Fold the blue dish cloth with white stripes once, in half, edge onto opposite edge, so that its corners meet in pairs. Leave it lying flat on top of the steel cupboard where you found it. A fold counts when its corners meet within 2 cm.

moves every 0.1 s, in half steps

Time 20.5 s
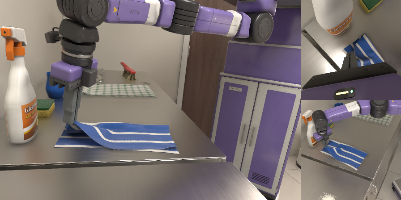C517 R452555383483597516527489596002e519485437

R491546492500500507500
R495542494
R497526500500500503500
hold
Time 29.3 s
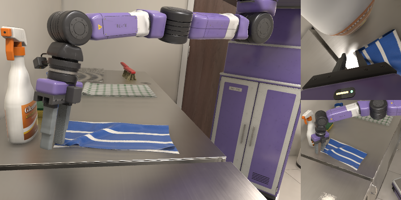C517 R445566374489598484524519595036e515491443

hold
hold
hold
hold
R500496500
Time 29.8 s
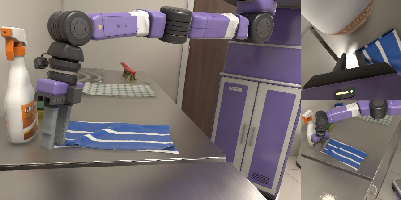C517 R445566374488598484524519595036e515491444

hold
R503486500502498499500
R506454505507490500500
R516424505512484499500
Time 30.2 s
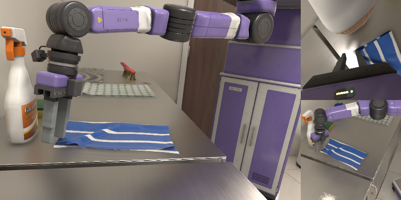C517 R446560375490599487519515597036e517489440

R532412509514482499500
R550416510516480498500
R561428519518480497500e476450545
R571442515516482495500
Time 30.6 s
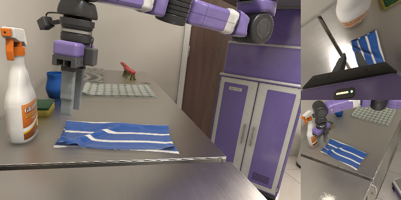C517 R457543377492600497504503600036e514477446

R547466510510490497500
R518486504
hold
R501498502
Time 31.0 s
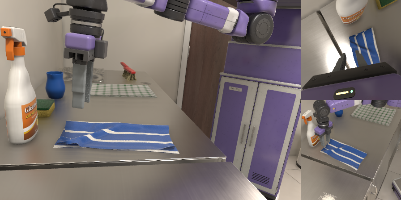C517 R461540378493600500502500600036e513474449

hold
hold
R477520502499504506491
R452544503500510510500
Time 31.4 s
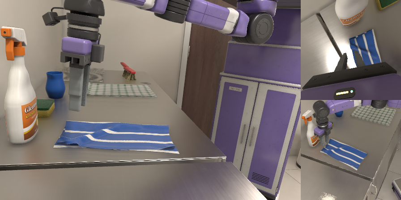C517 R457544378491600500504500600027e513475448

R449556505500512510500
R455560506501512512500
R463566507501512512500
R473566507501510512500
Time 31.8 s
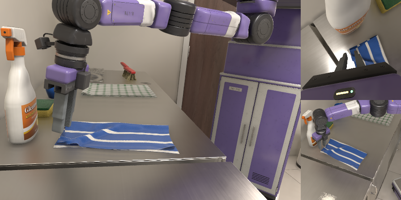C517 R448559380483599503514500599027e516485441

R484552505500506507500
R496536501
R500520500
R501510502
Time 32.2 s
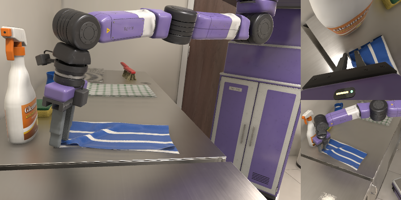C517 R446567380481598503515500599027e517490439

hold
hold
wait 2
R501496502500500500494
R502496503
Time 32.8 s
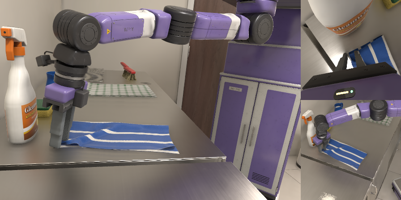C517 R446567380481598503515500599027e517491440

R502496506
R502496509500500500494
hold
R502496506500500500495
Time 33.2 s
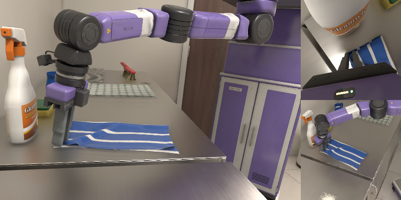C517 R446567381481598503515500599015e515490443

R503496508
R502496509500502500497
R504498505
R504498505500500500497
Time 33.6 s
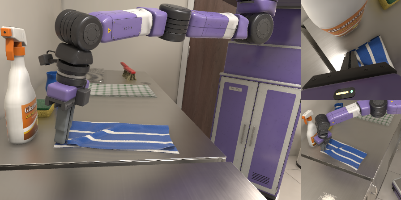C517 R447567382481598503516500599004e514489445

hold
hold
hold
R504476502501502502500
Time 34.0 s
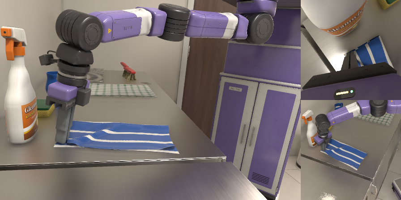C517 R447567383481598503516500599002e513489446

R507454502504502502504
R510446503504502502500
R514448499504504502500
R514448495506504501500
